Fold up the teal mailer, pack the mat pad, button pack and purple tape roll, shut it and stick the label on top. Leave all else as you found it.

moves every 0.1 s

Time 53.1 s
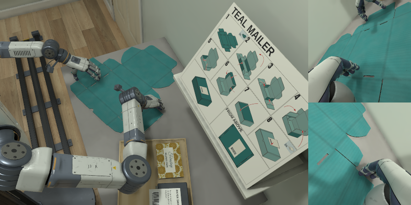C556 R494767418501599486568509573096t515488623i521597626m504606626r487607622l472604602e484706324 L417766468517598498402517511096t516510623i521394624m504394626r487393622l472396602e305713463

hold
Ri500497501
Ri500498500 Lt499498500
hold
Ri501499500
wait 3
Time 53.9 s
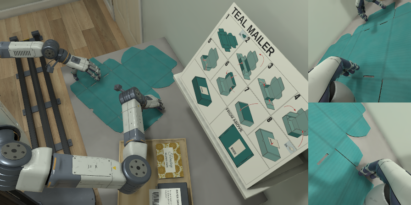C556 R494767418501599486568509573096t515488623i521597626m504606626r487607622l472604602e484706324 L417766468517598498402517511096t515509623i521394624m504394626r487393622l472396602e305713463

Ri500499500
hold
hold
hold
Ri500498501
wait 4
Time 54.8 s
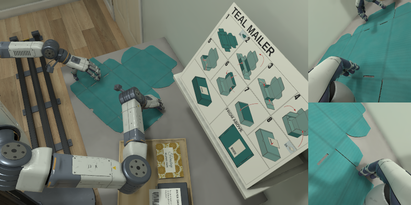C556 R494767418501599486568509573096t515488623i521596627m504606626r487607622l472604602e484706324 L417766468517598498402517511096t515509623i521394624m504394626r487393622l472396602e305713463

R501491501i500499500 L500490500
R503480503499499501500i501500500 L500481501
R508474511502495500500i500504499 L504478507500498500500t500502501
R512477518504490500500i500509498 L509481516500496501500t500504500
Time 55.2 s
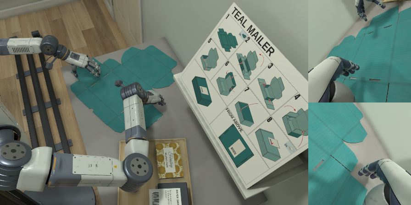C556 R496759421501599487565509576096t515488623i521598626m504606626r487607622l472604602e486703325 L418759470517598498402517509096t515510623i521394624m504394626r487393622l472396602e305711464

R516481524507486500500i500509498 L517485527500494501500
R517485526507486500500 L522489534500492501500
R512490518505490499500 L524490537500491501500t500501500
R505496508 L522490535500492501500
